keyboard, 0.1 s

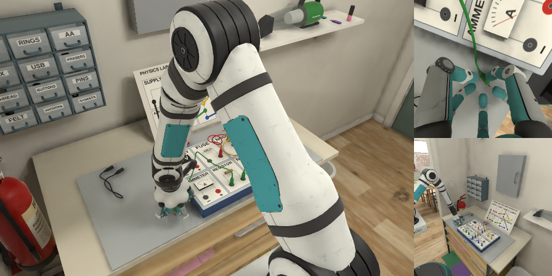R -92 769 612, 1 96 29, -2 29 -96, 37, tips 0 -26 133, 21 -7 142, 15 21 133, -15 21 133, -21 -7 143. Base. Camera 811, 1 63 77, 100 -1 0

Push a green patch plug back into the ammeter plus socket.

> f2 x1 index -1 1 -1 little 1 0 0
